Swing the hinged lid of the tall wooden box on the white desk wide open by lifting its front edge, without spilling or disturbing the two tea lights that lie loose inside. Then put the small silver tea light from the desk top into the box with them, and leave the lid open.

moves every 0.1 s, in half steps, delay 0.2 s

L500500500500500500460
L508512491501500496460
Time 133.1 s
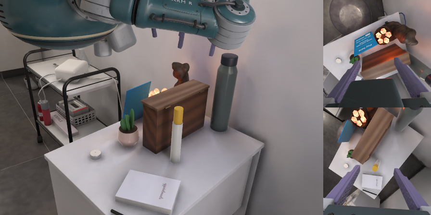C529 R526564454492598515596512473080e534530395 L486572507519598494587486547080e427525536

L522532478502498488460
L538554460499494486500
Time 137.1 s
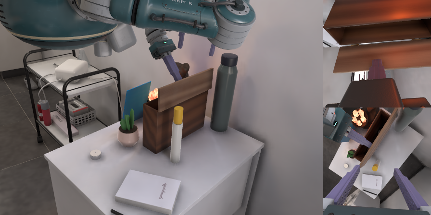C529 R526564454492598515596512473080e534530395 L520596470548573451571501571000e440551522

L490488510
L488490512
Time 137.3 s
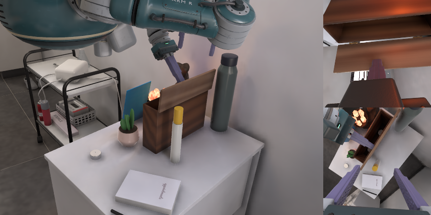C529 R526564454492598515596512473080e534530395 L520596469548573451571501571000e441551522

hold
hold
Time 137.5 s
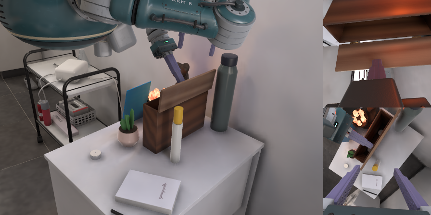C529 R526564454492598515596512473080e534530395 L519594471548573451571501571000e440550523

L500500502
hold
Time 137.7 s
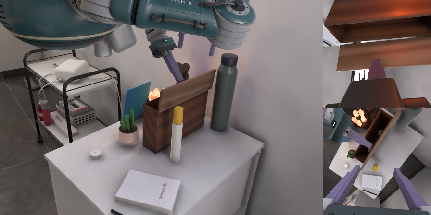C529 R526564454492598515596512473080e534530395 L519595470548573451571501571000e440550524

L483506505506508499540
L454518508516522499540
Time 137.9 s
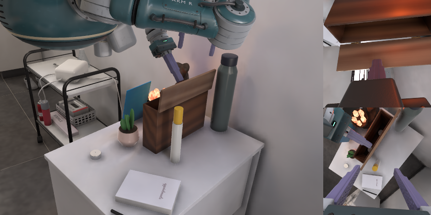C529 R526564454492598515596512473080e534530395 L519595471548573451571501571000e440550524

L419532512529540497540
L392540513538556493540
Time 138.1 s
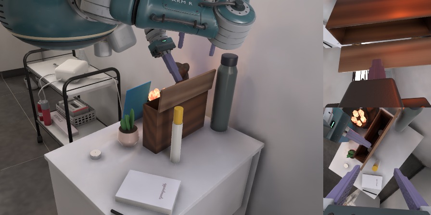C529 R526563454492598515596512473080e534530395 L515596471545575452575498566000e438550525

L380544511541568489540
L377544504539576487540
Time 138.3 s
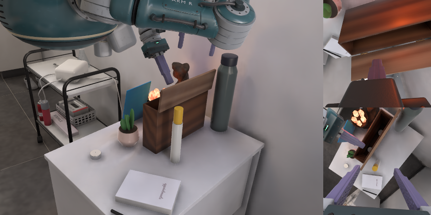C529 R526563454492598515596512473080e534530395 L505600473539580454585488552006e434549527

L385542497535580486540
L392540491531582483536e465488512
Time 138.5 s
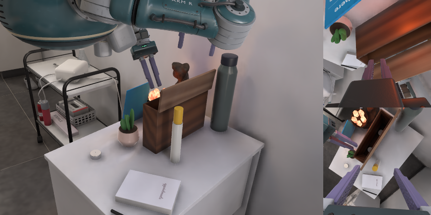C529 R526564454492598515596512473080e534530395 L493604473531585457594479527024e428548529

L401540486528582481500e472490509
L410538482526582478500
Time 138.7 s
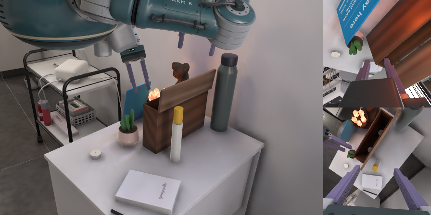C529 R526563454492598515596512473080e534530395 L482608472524588459596472498042e424547531

L417538477524584478500
L426538470523582476500
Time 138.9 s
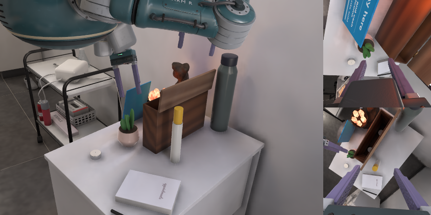C529 R526564454492598515596512473080e534530395 L473612471520590461589467469059e422546531

L433540467523582476500
L437542464523582474500
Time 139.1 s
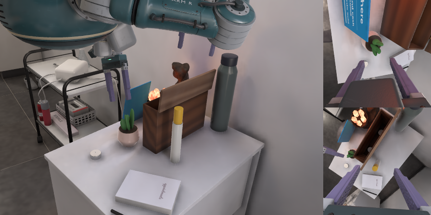C529 R526564454492598515596512473080e534530395 L466615468517591463574463443060e420547531

L446544464523580474500
L454546461523578472500e520532477
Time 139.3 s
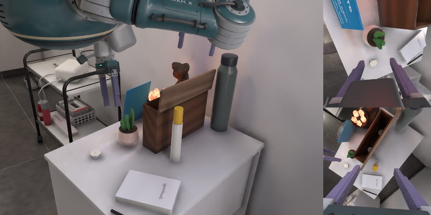C529 R526564454492598515596512473080e534530395 L460620464515593466551463422060e421550529

L459548458525580472500
L465552455528580470500
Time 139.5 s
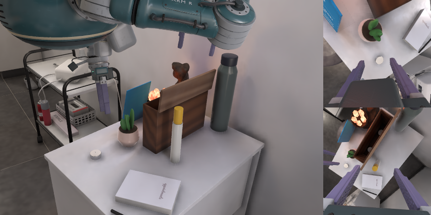C529 R526563454492598515596512473080e534530395 L455624461515594469525466409060e422553527

L471554456527576472500
L477556457529572473500
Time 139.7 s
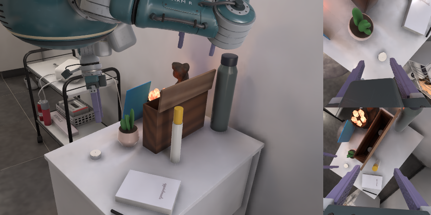C529 R526563454492598515596512473080e534530395 L452629456517595474496474403060e425558523

L486550463529562477500e521548441
L492540468524548482500e499544447
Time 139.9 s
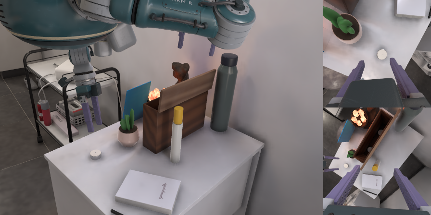C529 R526564454492598515596512473080e534530395 L449635452520596479470485406060e429563518

L496528479516530489500e486532463
L497514491507514495500e489516484
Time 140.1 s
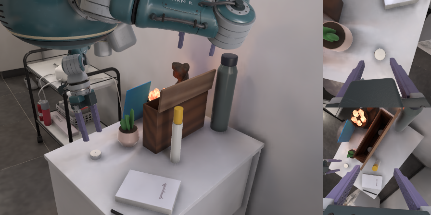C529 R526564454492599515596512473080e534530395 L448639449523596483453496412060e429567512

hold
L500500502500500500500
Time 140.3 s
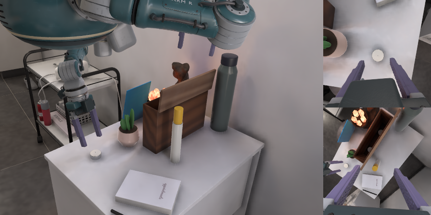C529 R526564454492598515596512473080e534530395 L448641447524596485448500415060e428569510

hold
hold
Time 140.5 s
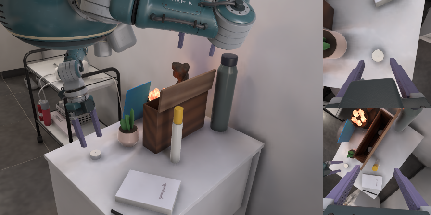C529 R526564454492598515596512473080e534530395 L448641447524596485447500415060e428569510

L503520494
L506540491
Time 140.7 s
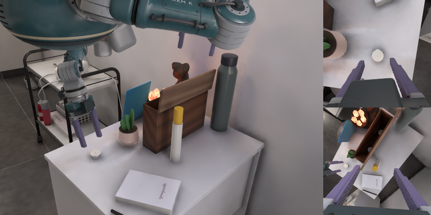C529 R526564454492598515596512473080e534530395 L448641447524596485447500415060e428569510

L508548489
L510542492
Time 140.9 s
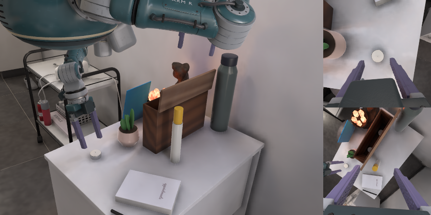C529 R526564454492598515596512473080e534530395 L449645446524596485447500415060e428570508

L507530495
L505520497
